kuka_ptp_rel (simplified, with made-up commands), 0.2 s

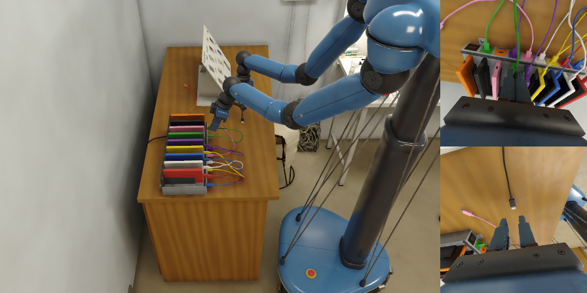R joints 27 20 71 12 -100 -125, 495 -378 850, -4 25 -97, -99 -16 0, 23. L joints -39 35 55 -15 -77 51, 590 -117 904, 34 6 -94, -18 98 0, 6. Torso joints 762. Base. Camera 342 1067 1915, 13 -72 -68, -99 -17 -1

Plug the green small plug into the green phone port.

R: PTP_REL {A1 -0.01, A2 -0.02, A3 0.06, A4 0.00, A5 -0.03, A6 0.01}
L: PTP_REL {A1 0.01, A2 0.18, A3 -1.50, A4 -0.08, A5 1.28, A6 0.35}
L: GRIP(0.0)
